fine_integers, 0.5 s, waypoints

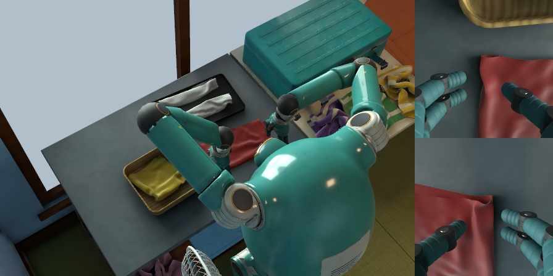R 302 -143 841, 7 6 -100, -100 6 -7, 39, tips 0 -29 145, 12 28 147, -12 27 147. L 308 97 840, 7 0 -100, 100 -6 7, 40, tips 0 29 145, 12 -28 147, -12 -28 147. Base. Camera -393 620 2466, 43 -29 -85, -53 -85 2
30249,-14345,84078,-20955,22206,-104,3937,0,-2888,14533,1152,2781,14656,-1151,2738,14704,30836,9729,83977,22507,21124,801,3973,0,2893,14526,1151,-2809,14652,-1152,-2772,14679,0,0,0

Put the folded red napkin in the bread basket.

30753,-12058,88892,-15562,26590,608,3911,0,-2860,14528,1152,2763,14649,-1151,2752,14698,35469,8054,88999,27018,15855,142,3991,0,2859,14523,1152,-2776,14646,-1151,-2773,14599,-7,-6,1
